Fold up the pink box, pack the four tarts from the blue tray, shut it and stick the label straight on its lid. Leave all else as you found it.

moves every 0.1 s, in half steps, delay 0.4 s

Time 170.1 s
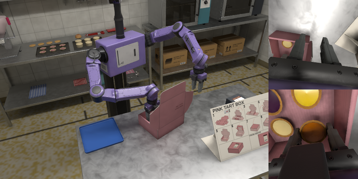C533 R514740531500600500419500441061e430681528 L587695544500600500559500420038e571619624

hold
R500502500500500500516
hold
hold
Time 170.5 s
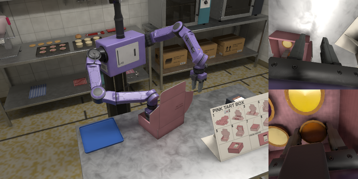C533 R514749531500600500419500441061e430685530 L587695544500600500559500420038e571619624

hold
R500496500
R500482500
R500464500500498500500
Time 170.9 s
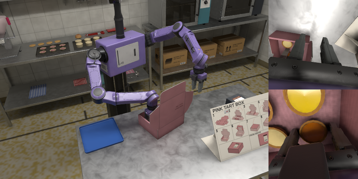C533 R514750531500600500419500441077e430685530 L587695544500600500559500420038e571619624

R500444500500486500500e497480488
R498430501500474500500e498476486
R497408499500456500500e498466481
R496394495500446500461e496456478
R488388484500438500500e492452477
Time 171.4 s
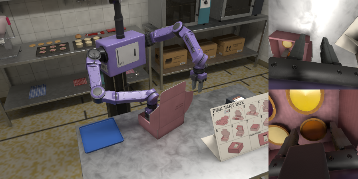C533 R514745531500600500421500439077e430683529 L587695544500600500559500420038e571619624

R476396469500436500500e481456478
R458410449501434502500e465462481
R444424434501434502500e452466483
R435434418501434502500e443472487
